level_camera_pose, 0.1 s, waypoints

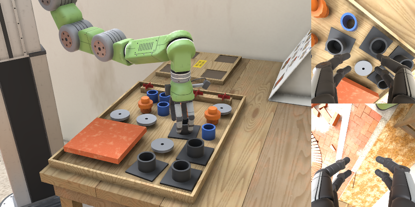R -857 609 647, 0 100 0, 99 0 12, 61, tips 18 -39 146, 18 38 147, -18 38 147, -18 -38 147. L 54 610 1047, 0 100 0, 15 0 -99, 61, tips 19 39 147, 18 -39 147, -18 -38 147, -18 38 147. Base. Camera 1515, -2 46 89, 100 5 0
R286652412500600500599500512061t500500500i500500500m500500500r500500500 L513652512500600500515500401061t500500500i500500500m500500500r500500500 B500500500

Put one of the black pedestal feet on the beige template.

L516652509500600500513500401062m500499500r500501500
